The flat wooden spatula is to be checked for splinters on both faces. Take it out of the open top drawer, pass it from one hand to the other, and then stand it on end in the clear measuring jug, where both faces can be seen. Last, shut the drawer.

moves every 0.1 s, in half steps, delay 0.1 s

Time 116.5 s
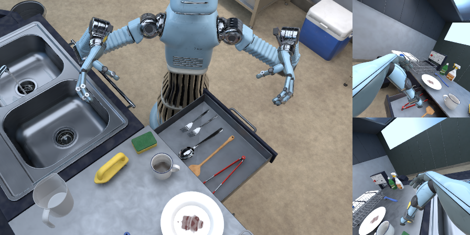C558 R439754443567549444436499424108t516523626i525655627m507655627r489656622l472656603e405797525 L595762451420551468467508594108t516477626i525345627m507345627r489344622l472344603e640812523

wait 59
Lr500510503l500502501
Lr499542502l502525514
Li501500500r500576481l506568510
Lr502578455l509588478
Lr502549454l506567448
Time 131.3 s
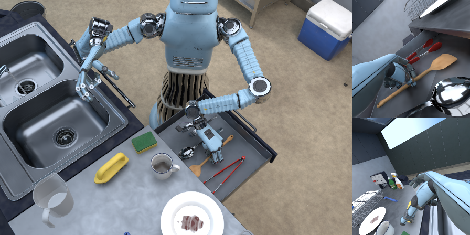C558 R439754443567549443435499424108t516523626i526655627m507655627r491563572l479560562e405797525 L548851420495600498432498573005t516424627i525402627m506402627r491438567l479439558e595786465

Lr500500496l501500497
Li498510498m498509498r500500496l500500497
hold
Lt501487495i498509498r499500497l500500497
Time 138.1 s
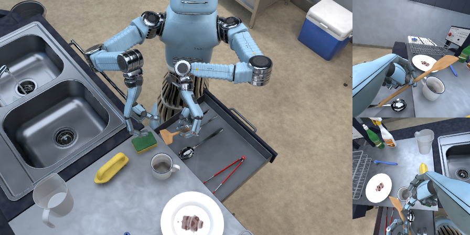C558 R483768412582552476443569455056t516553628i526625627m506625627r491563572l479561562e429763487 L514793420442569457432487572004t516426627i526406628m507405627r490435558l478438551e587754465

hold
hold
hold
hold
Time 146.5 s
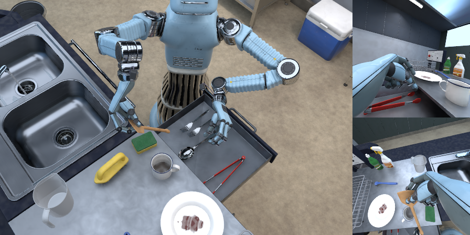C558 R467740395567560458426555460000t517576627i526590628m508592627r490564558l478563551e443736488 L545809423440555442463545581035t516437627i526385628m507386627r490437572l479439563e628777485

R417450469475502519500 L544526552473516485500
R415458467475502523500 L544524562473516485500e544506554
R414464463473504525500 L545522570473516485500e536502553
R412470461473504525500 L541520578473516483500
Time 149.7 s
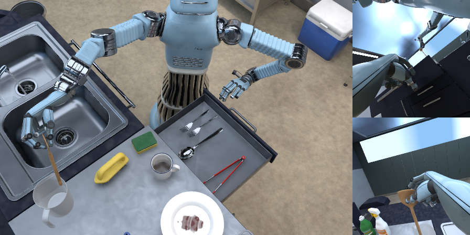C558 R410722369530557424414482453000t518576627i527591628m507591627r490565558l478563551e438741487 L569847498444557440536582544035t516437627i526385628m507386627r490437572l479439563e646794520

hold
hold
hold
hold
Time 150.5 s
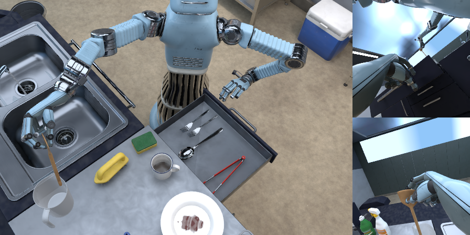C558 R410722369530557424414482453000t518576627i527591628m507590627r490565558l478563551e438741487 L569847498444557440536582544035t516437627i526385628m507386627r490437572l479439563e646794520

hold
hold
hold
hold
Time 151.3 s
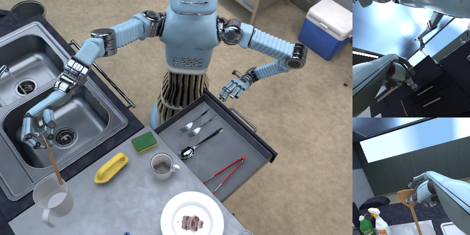C558 R410722369530557424414482453000t518576626i527591628m507590627r490565558l478563551e438741487 L569847498444557440536582544035t516437627i526385628m507386627r490437572l479439563e646794520

R500506500490500512500
R498532500490500512500
R498560502492500510500
R502574502
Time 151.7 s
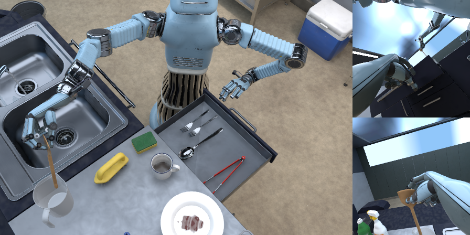C558 R410727368525555420415472454000t518576626i527591628m507590627r490565558l478563551e429747492 L569847498444557440536582544035t516437627i526385628m507386627r490437572l479439563e646794520

R504578502
R502578502500498500500
R502578502
R502576504
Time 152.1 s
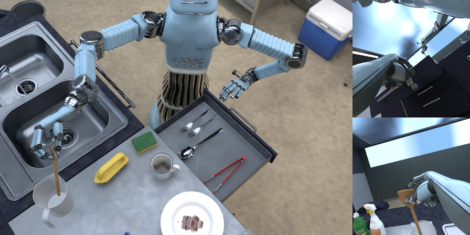C558 R410744369524554419416470455000t518576626i527591628m507590627r490565558l478563551e422756495 L569847498444557440536582544035t516437627i526385628m507386627r490437572l479439563e646794520

R502570502
R500556502
R502542502
R502528500t501512496m499495498
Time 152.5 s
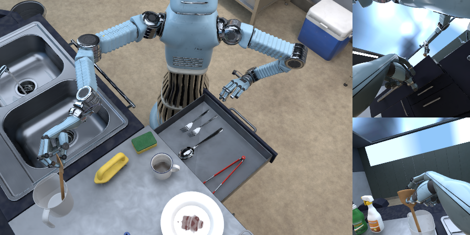C558 R410759369525554419416470454000t518576626i527591628m507590627r490565558l478563551e419761497 L569847498444557440536582544035t516437627i526385628m507386627r490437572l479439563e646794520

R502520500
R500520500
R498518502
R500510502
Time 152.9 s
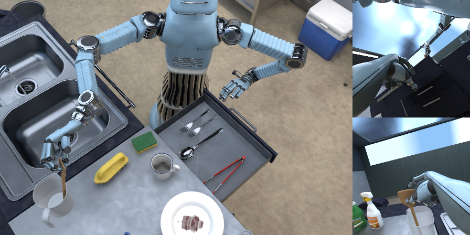C558 R411764369525554420416471454000t517576627i527591628m506591627r490565558l478563551e419763497 L569847498444557440536582544035t516437627i526385628m507386627r490437572l479439563e646794520

hold
R500500500
hold
hold
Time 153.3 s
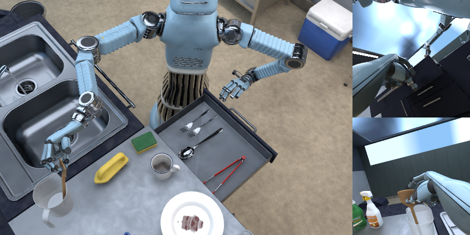C558 R411765369525554420416471454000t517576627i527591628m506591627r490565558l478563551e419763497 L569847498444557439536582544035t516437627i526385628m507386627r490437572l479439563e646794520

hold
hold
R500502500
hold
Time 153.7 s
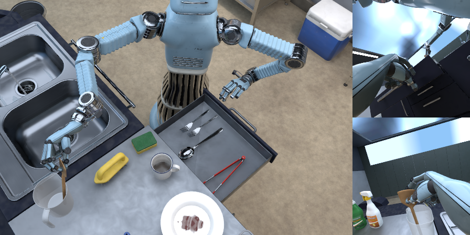C558 R411765369525554420416471454000t517576627i527591628m506591627r490565558l478563551e419763497 L569847498444557440536582544035t516437627i526385628m507386627r490437572l479439563e646794520

hold
hold
hold
hold
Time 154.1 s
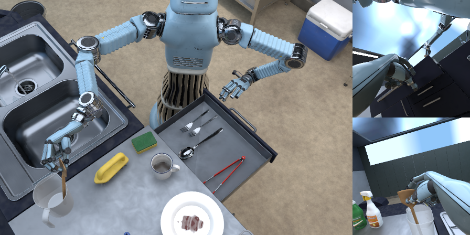C558 R411765369525554420416471454000t517576627i527591628m506591627r490565558l478563551e419763497 L569847498444557439536582544035t516437627i526385628m507386627r490437572l479439563e646794520

hold
hold
hold
hold
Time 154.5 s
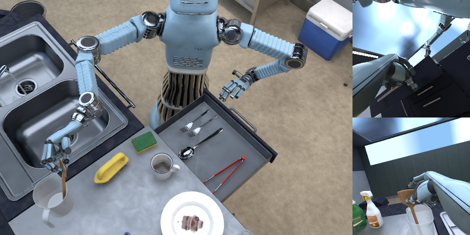C558 R411765369525554420416471454000t517576627i527591628m506591627r490565558l478563551e419763497 L569847498444557439536582544035t516437627i526385628m507386627r490437572l479439563e646794520

hold
Rt501508497i498495498m500497499
Rt500502499i499498499m500499499
Rt500499500i500501500m500501500
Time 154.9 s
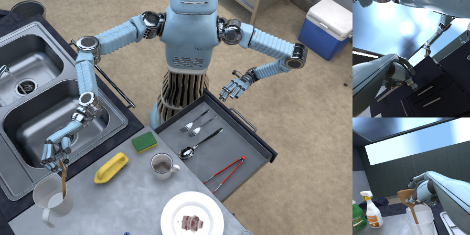C558 R411765369525554420416471454000t517576627i527591628m506591627r490565558l478563551e419763497 L569847498444557439536582544035t516437627i526385628m507386627r490437572l479439563e646794520

Rt500494500i500503500m500503500
Rt500494500i500506500m500507500r500500501l500500501
Rt500483501i500527499m500521501r500500502l500501503
Rt500484501i498521500m500525500r500499508l501499505
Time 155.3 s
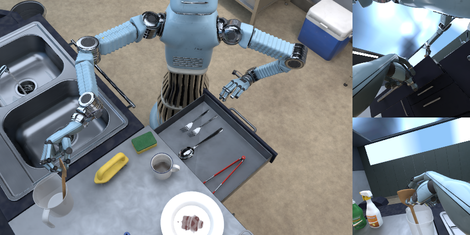C558 R410765369525554420416471454009t517571627i527596628m506596627r490564558l478563551e419764497 L569847498444557440536582544035t516437627i526385628m507386627r490437572l479439563e646794520

Rt500489501i499519499m500518500r500499506l502498508
Rt499498500m500509499r501497506l502498505
Rt499502500r500498505
Rt500504499r500499505l501500502
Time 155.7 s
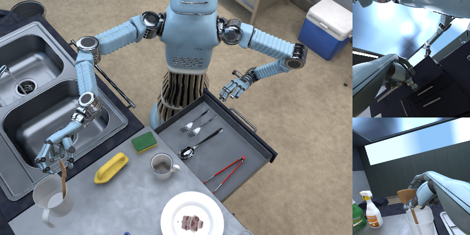C558 R411765369525554420416471454046t516556630i526618627m506618628r491562566l479561559e419764497 L569847498444557440536582544035t516437627i526385628m507386627r490437572l479439563e646794520

Rt500503498r500500503
Rt500500499r500501502l501500502
Rt500499499r500501502l501500502
hold
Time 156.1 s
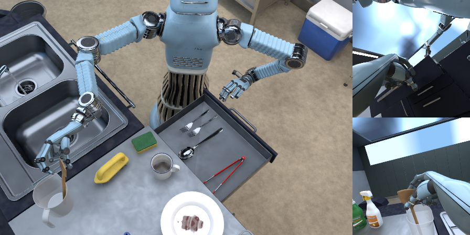C558 R411765369525554420416471454044t516559628i526619627m506619627r491562570l479561561e419763497 L569847498444557440536582544035t516437627i526385628m507386627r490437572l479439563e646794520

Rr500501501l501500502
hold
hold
hold
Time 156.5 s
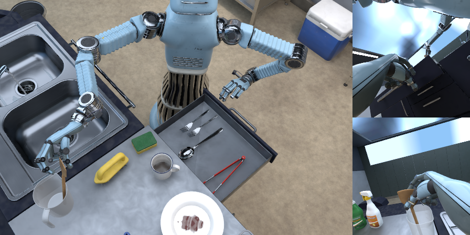C558 R411765369525554420416471454044t516559627i526619627m506619627r491563572l480561563e419763497 L569847498444557440536582544035t516437627i526385628m507386627r490437572l479439563e646794520

hold
hold
hold
R498498504
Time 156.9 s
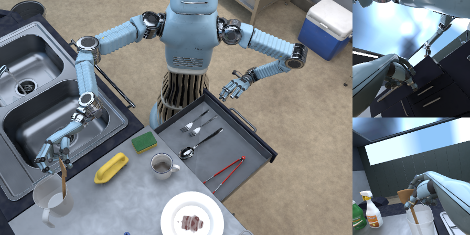C558 R411765369525554420416471454044t516559627i526619627m506619627r491563572l480561563e419763497 L569847498444557440536582544035t516437627i526385628m507386627r490437572l479439563e646794520

R495492516
R489484530
R486478543
R484476549500502500500
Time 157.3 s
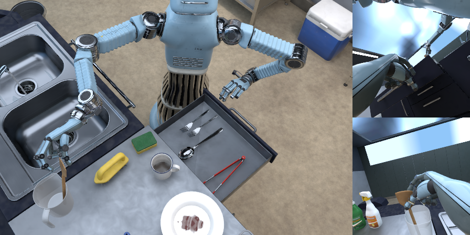C558 R409763374525554420416470454044t516559627i526619627m506619627r491563572l480561563e415762502 L569847498444557440536582544035t516437627i526385628m507386627r490437572l479439563e646794520

R480474551500504502500
R474472551500508502500
R470468555500512502500
R468466557500514504500
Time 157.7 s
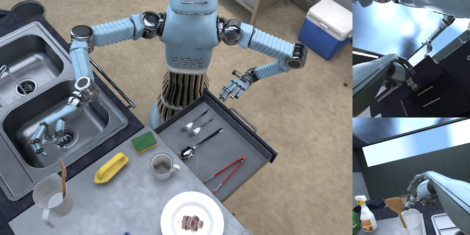C558 R403757385520554418414469459044t516559627i526619627m506619627r491563572l480561563e410758511 L569847498444557440536582544035t516437627i526385628m507386627r490437572l479439563e646794520

R474470549500512504500
R481478533500508502500
R491490514500504502500
R496496504
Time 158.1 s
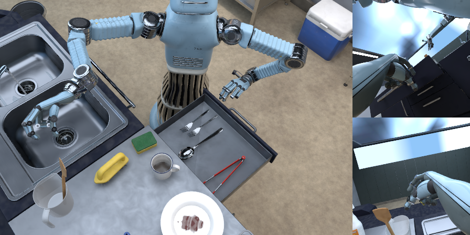C558 R398751394512554417412467466044t516559627i526619627m506619627r491563572l480561563e408756517 L569847498444557440536582544035t516437627i526385628m507386627r490437572l479439563e646794520

hold
hold
hold
hold
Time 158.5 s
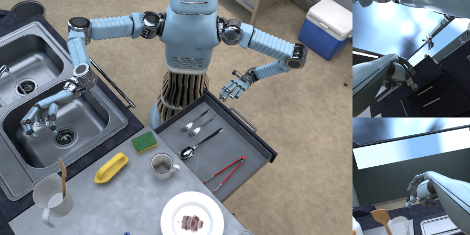C558 R397751394512554417412467466044t516559627i526619627m506619627r491563572l480561563e408756517 L569847498444557439536582544035t516437627i526385628m507386627r490437572l479439563e646794520

hold
hold
hold
hold
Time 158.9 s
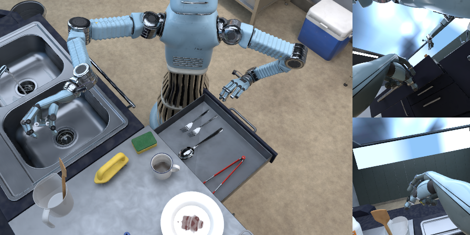C558 R397751394512554417412467466044t516559627i526619627m506619627r491563572l480561563e408756517 L569847498444557439536582544035t516437627i526385628m507386627r490437572l479439563e646794520

hold
hold
hold
hold
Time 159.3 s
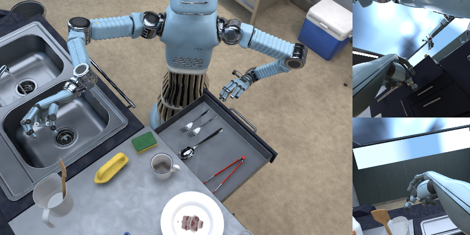C558 R398751394512554417412467466044t516559627i526619627m506619627r491563572l480561563e408756517 L569847498444557439536582544035t516437627i526385628m507386627r490437572l479439563e646794520

hold
hold
hold
hold
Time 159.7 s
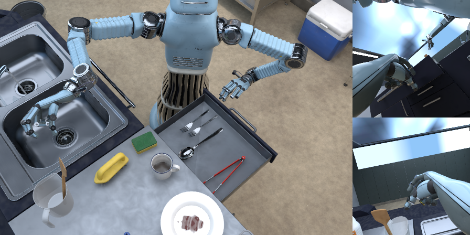C558 R398751394512554417412467466044t516559627i526619627m506619627r491563572l480561563e408756517 L569847498444557439536582544035t516437627i526385628m507386627r490437572l479439563e646794520

L485498487
L471498475
L465500471
R500500500 L463500469
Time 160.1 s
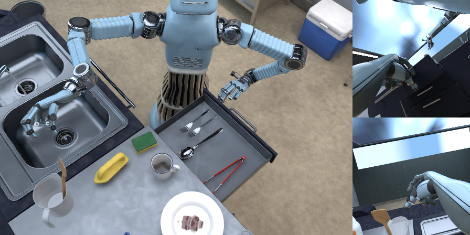C558 R397751394512554417412467466044t516559627i526619627m506619627r491563572l480561563e408756517 L565847495444557440536582544035t516437627i526385628m507386627r490437572l479439563e645795518

L455500464
L446500454
L438500446m501498501
R500500500 L432500443
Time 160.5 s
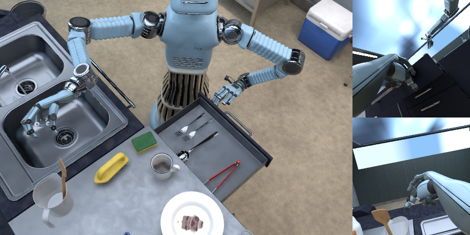C558 R398751394512554417412467466044t516559627i526619627m506619627r491563572l480561563e408756517 L555847486444556439536582544034t516437627i525385628m507387627r490437572l479439563e642800512

R500500500 L428500441e468526453
L430500441
L430500441
L430500441500502500500
